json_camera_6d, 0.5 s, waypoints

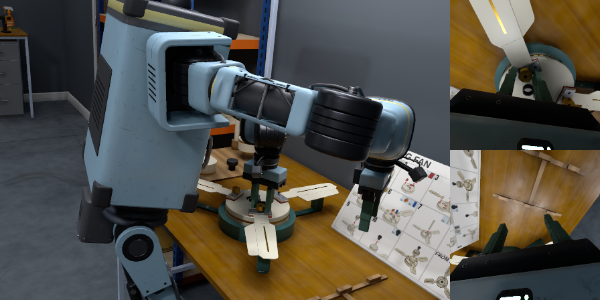R 318 151 1018, -6 94 34, -49 27 -83, 74. L 100 155 1276, -7 94 34, -82 -25 52, 33. Base. Camera 668, 6 -94 -34
{"right": {"position": [0.318, 0.151, 1.018], "rotation": [0.872, 0.214, -0.441, -0.486, 0.265, -0.833], "gripper": 0.074}, "left": {"position": [0.100, 0.155, 1.276], "rotation": [-0.569, 0.241, -0.787, -0.820, -0.250, 0.516], "gripper": 0.033}, "base": [0.000, 0.000, 0.000]}

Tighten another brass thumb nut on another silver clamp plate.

{"right": {"position": [0.318, 0.151, 1.018], "rotation": [0.871, 0.214, -0.443, -0.488, 0.269, -0.830], "gripper": 0.075}, "left": {"position": [0.101, 0.155, 1.276], "rotation": [-0.998, -0.065, -0.014, 0.009, -0.343, 0.939], "gripper": 0.012}, "base": [0.000, 0.000, 0.000]}
